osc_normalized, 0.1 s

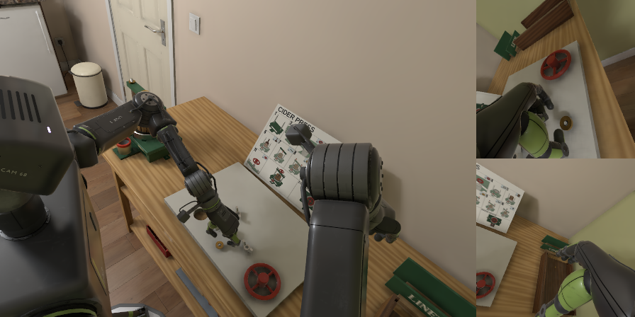R 487 -221 463, 0 0 -100, 100 0 0, 96, tips 15 -12 123, 21 106 124, 4 106 125, -13 107 122, -28 104 102. L 422 59 52, 0 1 -100, -61 79 1, 22, tips 16 -21 106, 16 -73 108, 7 -44 74, -10 -40 66, -22 -39 60. Base. Camera 172 -366 856, 39 63 -67, 90 -42 12

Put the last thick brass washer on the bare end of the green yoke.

[0.000, 0.000, 0.000, 0.000, 0.000, 0.000, -1.00, 0.000, 0.000, 0.000, 0.000, 0.000, 0.000, 0.000, 0.000, 0.000, 0.000, 0.000, 0.000, 0.000, 0.000, 0.000, -0.013, 0.002, -0.044, 0.000, 0.000, 0.000, 0.54, 0.000, 0.000, 0.000, 0.000, 0.000, 0.000, 0.000, 0.000, 0.000, 0.000, 0.000, 0.000, 0.000, 0.000, 0.000, 0.000, 0.000, 0.000]
